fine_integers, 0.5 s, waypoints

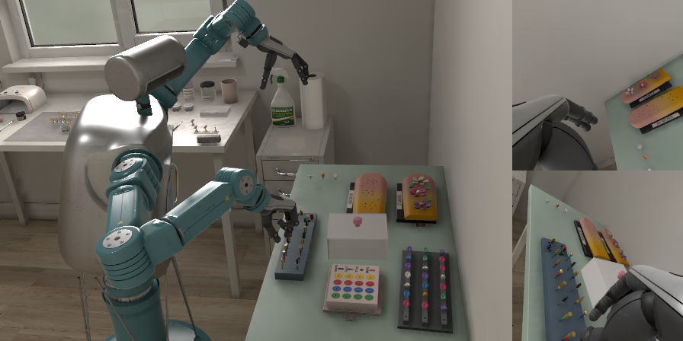R 445 -312 98, 5 3 -100, 89 46 6, 3, tips 15 33 124, 16 60 125, 6 43 75. L 521 84 337, 0 0 -100, -100 0 0, 96, tips 15 12 123, 21 -106 124, 4 -106 125. Base. Camera 340 -1501 879, 4 89 -45, 99 -10 -9
44534,-31185,9837,16131,26602,794,344,1494,3335,12384,1552,6011,12546,632,4346,7465,52148,8449,33677,22213,-22211,1,9600,1521,1198,12310,2116,-10568,12423,409,-10622,12529,0,0,0

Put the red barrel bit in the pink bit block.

44774,-31229,6493,16141,26600,791,478,1481,3217,12408,1491,6124,12565,630,4341,7479,52146,8443,33678,22213,-22212,1,9600,1521,1198,12310,2116,-10568,12423,409,-10622,12529,-3,0,0
